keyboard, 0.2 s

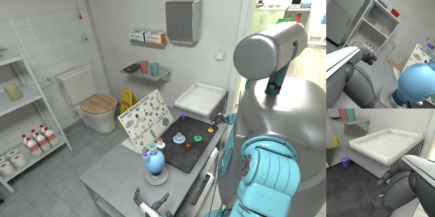R 291 839 986, -64 75 14, 22 1 98, 16, tips 15 25 125, 15 69 125, 6 44 74. L -105 813 477, 18 17 97, 98 0 -19, 96, tips 15 25 115, 21 -119 116, 4 -120 117. Base. Camera 936, -4 57 82, 100 7 0

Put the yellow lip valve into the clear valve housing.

R> d18 f17 w14 e6
